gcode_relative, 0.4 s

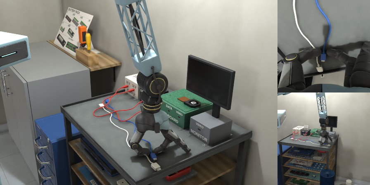R 559 383 4, 1 0 -100, 70 72 1, 15, tips 0 -20 157, 30 123 159, 0 19 160, -30 125 157. Base. Camera 1010 -476 676, -46 79 -41, 86 51 0

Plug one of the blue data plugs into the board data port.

G91 G1 X-1.6 Y1.2 Z-0.1 A0.0 B0.0 C0.0 S8.1
M100 (thumb) 0.0 -1.1 -1.1
M100 (middle) 0.0 -7.7 0.1
